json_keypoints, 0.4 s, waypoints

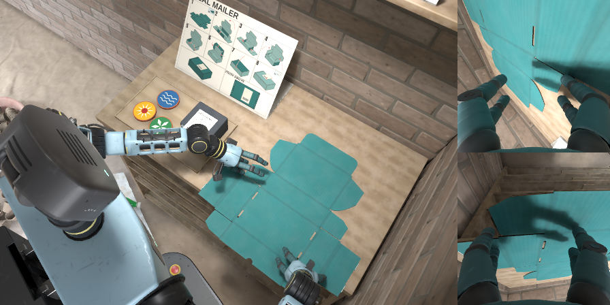R 420 -243 819, 37 23 -90, -29 95 12, 112, tips 19 -66 132, 19 66 131, -19 66 131, -19 -66 131. L 506 84 852, 52 -53 -67, -21 68 -70, 79, tips 19 48 131, 19 -48 131, -19 -48 131, -19 48 131. Base. Camera 117 -311 1989, 28 38 -88, 79 -61 -1
{"right": {"points": [375.1, -270.2, 926.8, 438.9, -305.4, 811.0, 400.6, -180.4, 826.7], "thumb": [18.9, -66.2, 131.6], "index": [18.6, 65.8, 131.2], "middle": [-18.6, 65.8, 131.2], "ring": [-18.6, -65.8, 131.2]}, "left": {"points": [443.8, 148.1, 931.9, 495.9, 118.1, 816.7, 517.1, 50.8, 886.8], "thumb": [18.6, 47.9, 131.2], "index": [18.6, -47.7, 130.9], "middle": [-18.6, -47.7, 130.9], "ring": [-18.6, 47.5, 131.0]}, "base": [0.0, 0.0, 0.000]}

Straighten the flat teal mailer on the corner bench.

{"right": {"points": [360.0, -246.8, 941.8, 434.7, -281.5, 832.5, 396.0, -156.3, 845.7], "thumb": [18.9, -66.0, 131.6], "index": [18.6, 65.7, 131.2], "middle": [-18.6, 65.7, 131.2], "ring": [-18.6, -65.7, 131.2]}, "left": {"points": [480.8, 175.1, 933.3, 522.7, 135.5, 815.0, 549.9, 69.6, 896.0], "thumb": [19.5, 56.1, 130.3], "index": [18.6, -48.1, 130.8], "middle": [-18.6, -48.1, 130.8], "ring": [-18.6, 47.9, 131.0]}, "base": [0.1, 0.0, 0.000]}
